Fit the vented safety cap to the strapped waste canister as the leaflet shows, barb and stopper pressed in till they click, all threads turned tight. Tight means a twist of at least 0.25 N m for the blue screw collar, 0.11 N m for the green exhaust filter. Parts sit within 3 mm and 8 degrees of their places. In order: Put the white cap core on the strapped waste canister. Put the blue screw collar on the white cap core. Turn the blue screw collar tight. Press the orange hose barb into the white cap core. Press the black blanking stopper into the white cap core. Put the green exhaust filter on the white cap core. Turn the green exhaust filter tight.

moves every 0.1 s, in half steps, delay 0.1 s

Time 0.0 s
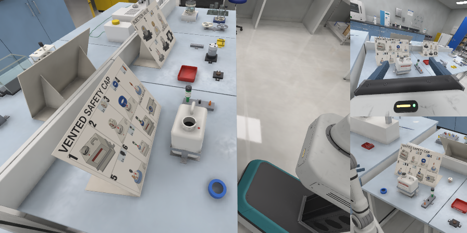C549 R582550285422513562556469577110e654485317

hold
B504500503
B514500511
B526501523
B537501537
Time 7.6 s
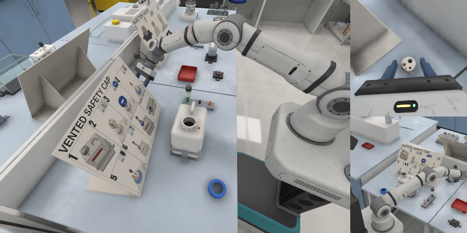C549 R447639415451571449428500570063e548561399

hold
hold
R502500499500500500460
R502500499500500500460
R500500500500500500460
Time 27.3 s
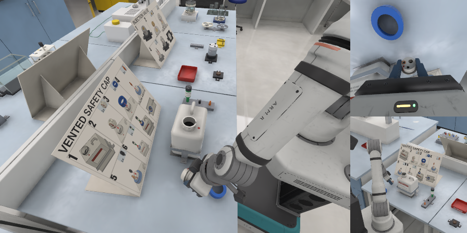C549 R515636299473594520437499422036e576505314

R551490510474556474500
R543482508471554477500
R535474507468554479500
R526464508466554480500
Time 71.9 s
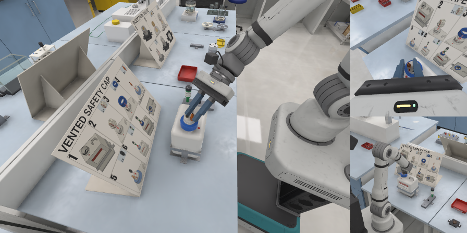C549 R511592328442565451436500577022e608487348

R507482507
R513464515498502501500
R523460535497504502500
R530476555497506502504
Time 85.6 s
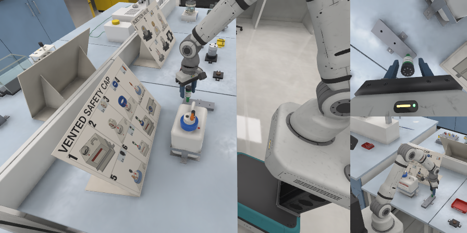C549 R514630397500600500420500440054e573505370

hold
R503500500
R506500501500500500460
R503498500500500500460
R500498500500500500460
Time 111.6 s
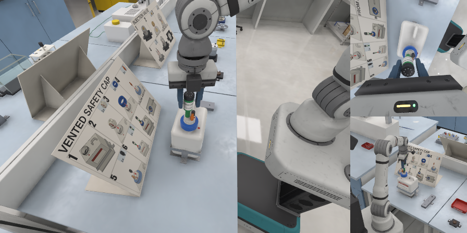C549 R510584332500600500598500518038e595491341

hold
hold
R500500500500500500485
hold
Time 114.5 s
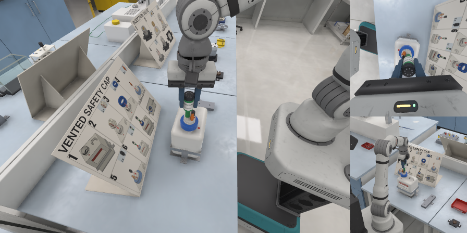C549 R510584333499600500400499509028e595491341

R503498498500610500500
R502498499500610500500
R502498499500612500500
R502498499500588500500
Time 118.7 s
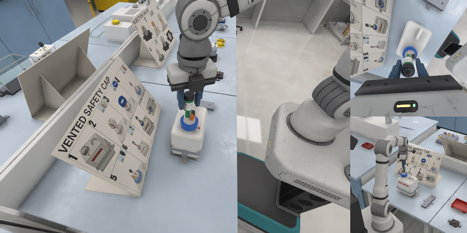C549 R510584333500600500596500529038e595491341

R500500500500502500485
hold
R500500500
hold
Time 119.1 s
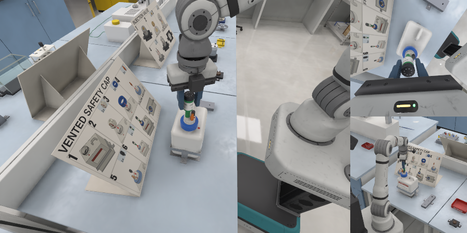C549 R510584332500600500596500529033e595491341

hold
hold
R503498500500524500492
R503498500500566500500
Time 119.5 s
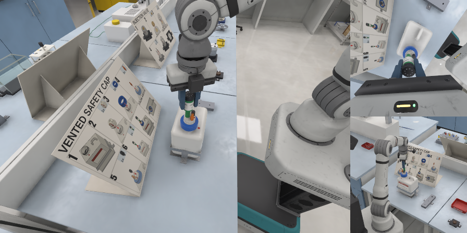C549 R510584332500600500597500523028e595491341

R503500500500600500500
R503500500500612500500
R503500500500614500500
R503500500500614500500
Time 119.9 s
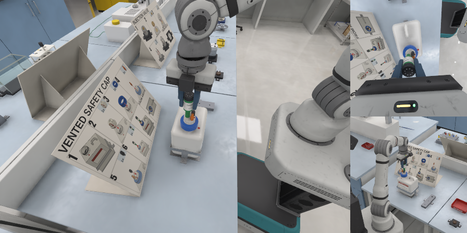C549 R510584332500600500592500460028e595491341

R503500500500614500500
R503500500500614500500
R503500500502614499500
R503500500502614499500
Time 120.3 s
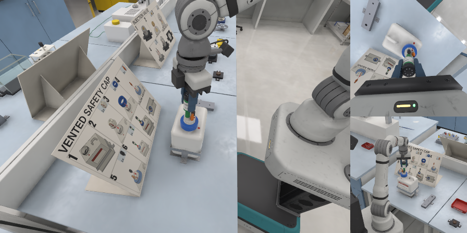C549 R510584332500600499535499406028e595491342

R503500500502614499500
R503500500503616500500
R503500500502616499500
R504498499502614499500
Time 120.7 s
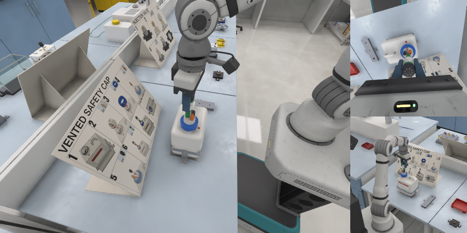C549 R510584333500600499447499415028e595491342

R504498499502614499500
R504498499502614499500
R504498499502614499500
R504498499502614499500
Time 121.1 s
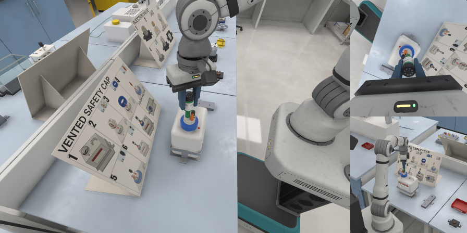C549 R510585333499600500404499470028e595491342

R504498499502614499500
R503498498502614499500
R502498499500600497500
R502498499499576498500
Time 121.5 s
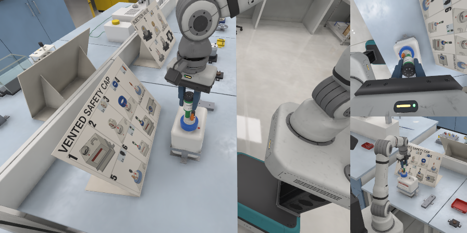C549 R510585333500600500412499548028e595491341

R502498499500558500500
R502498499500552500500
R502498499500540500500
R503498500500522500500
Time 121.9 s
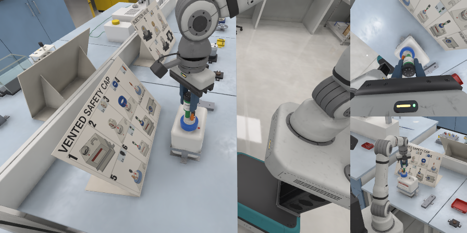C549 R510585333500600500438500579028e595491341

hold
hold
R502500499500502500512
hold
hold
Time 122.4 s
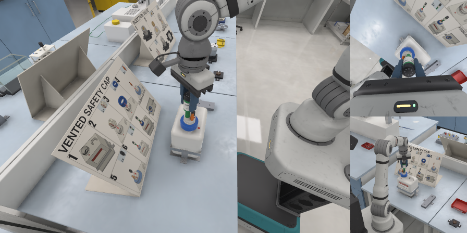C549 R510585333500600500442500581029e595491341

hold
hold
hold
R500476500
R500450500
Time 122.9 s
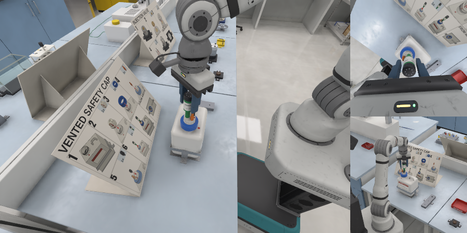C549 R510585332500600500443500582040e595491341

R503426500
R508420501500500500508
R535428504
R566446506499500498516
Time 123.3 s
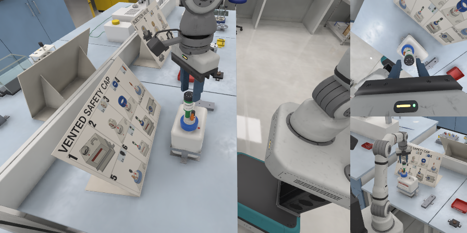C549 R511569333499600500443499582040e603488342

R585462508
R582472508500500500508
R566480506
R550486504
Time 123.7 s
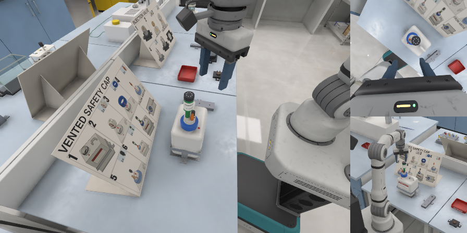C549 R526563334500600500443500582060e616486343

R527494503
hold
hold
hold
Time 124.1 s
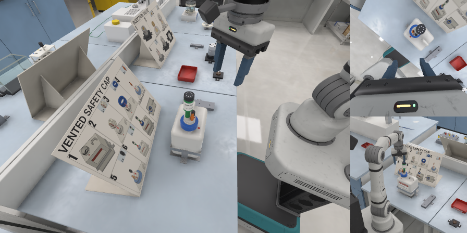C549 R533561335500600500443500582060e623485344

hold
hold
hold
hold
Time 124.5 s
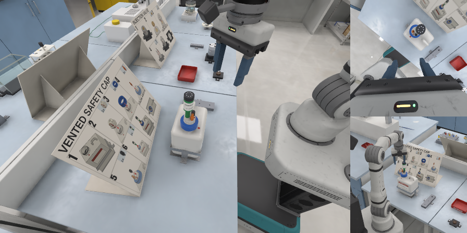C549 R532561335500600500443500582060e623485344

hold
hold
hold
hold
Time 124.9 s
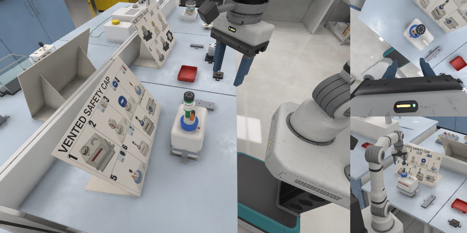C549 R532561335500600500443500582060e623485344

done
